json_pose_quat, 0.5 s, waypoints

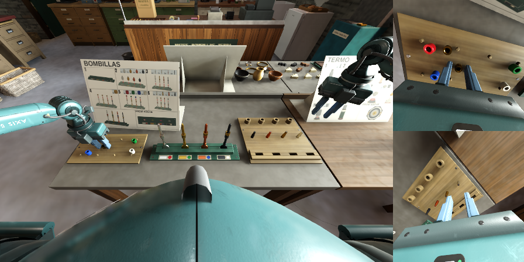R 477 -467 160, 0 0 -100, -50 -86 0, 28. L 420 402 21, 0 0 -100, 1 -100 0, 31. Base. Head 0 50. Camera 106 0 492, 64 0 -77, 0 -100 0
{"right": {"position": [0.477, -0.467, 0.160], "rotation": [0.000, 0.966, -0.260, 0.001], "gripper": 0.028}, "left": {"position": [0.420, 0.402, 0.021], "rotation": [0.000, -1.000, -0.003, -0.001], "gripper": 0.031}, "base": [0.000, 0.000, 0.000], "head": [0.001, 0.871]}

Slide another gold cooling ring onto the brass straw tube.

{"left": {"position": [0.420, 0.402, 0.022], "rotation": [-0.001, -1.000, -0.003, 0.001], "gripper": 0.010}, "base": [-0.001, 0.000, -0.001]}
